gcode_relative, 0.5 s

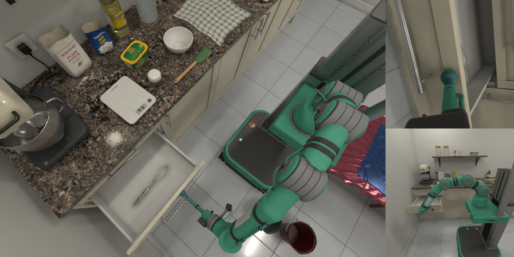R 681 -247 86, 0 -87 -50, 0 -50 87, 40. Camera 668 -186 1074, -27 -23 -94, -65 76 0

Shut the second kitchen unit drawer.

G91 G1 X-0.4 Y-101.5 Z0.3
